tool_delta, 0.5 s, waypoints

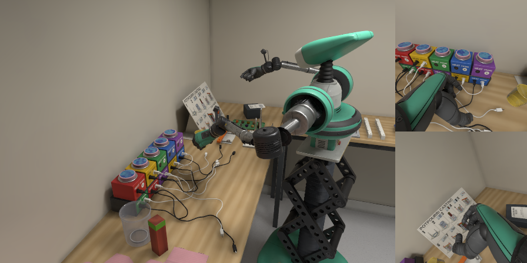R 254 534 1847, -83 47 -31, -26 16 95, 16, tips 17 25 107, 17 69 108, 7 44 74, -10 40 66, -21 39 60. L -4 722 1366, 0 80 60, 99 -10 12, 41, tips 15 -5 124, 15 -79 125, 6 -44 74, -10 -40 66, -21 -39 60. Base. Camera 895, -2 43 90, 100 4 0

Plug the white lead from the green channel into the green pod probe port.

R500500500500500500501t500500500m500500500r500500500l500500500 L483543565483489538483t500485499i501513499m500500500r500500500l500499499
